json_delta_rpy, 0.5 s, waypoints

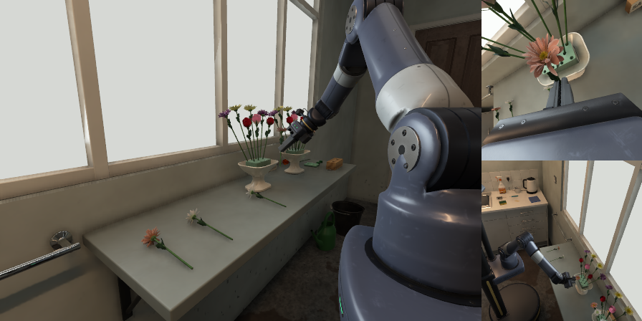R 390 -521 182, 71 -3 -71, -31 -91 -28, 3. Base. Camera 205 390 324, 36 -91 -21, -93 -37 0

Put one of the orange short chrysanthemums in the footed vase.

{"arm": {"position": {"x": 20.0, "y": -69.9, "z": 21.7}, "rotation": {"roll": -1.6, "pitch": -17.2, "yaw": -2.9}, "grip": 0.04}, "base": {"forward": 0.0, "left": 0.1, "turn_left": 0.0}}
